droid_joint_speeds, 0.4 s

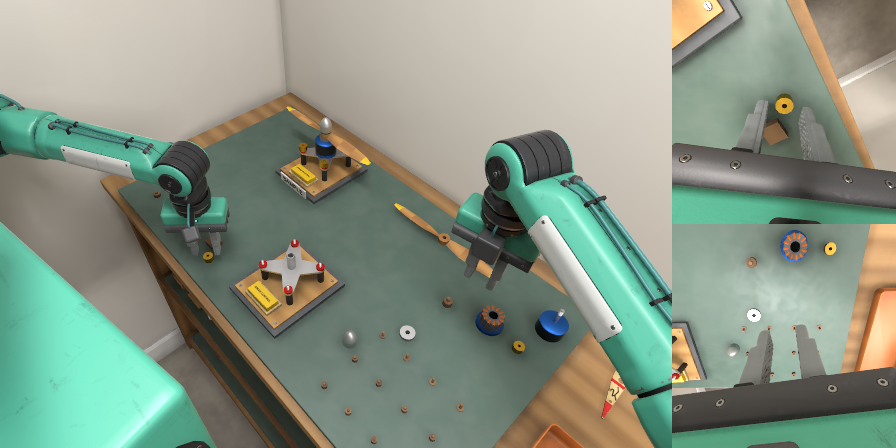R joints 83 48 -73 107 88 -102 59, 563 -237 216, -1 0 -100, -2 -100 0, 25. L joints 62 59 -80 129 70 -88 109, 421 246 48, 0 0 -100, -64 77 1, 33. Torso joints 679. Base. Camera 109 -305 769, 54 40 -74, 61 -79 1

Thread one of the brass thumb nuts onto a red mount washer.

[0.00, 0.00, 0.00, 0.00, 0.00, 0.00, 0.00, 0.78, -0.09, -0.01, -0.04, -0.05, -0.11, 0.08, -0.02, 0.70, 0.000, 0.000, 0.000, 0.000]
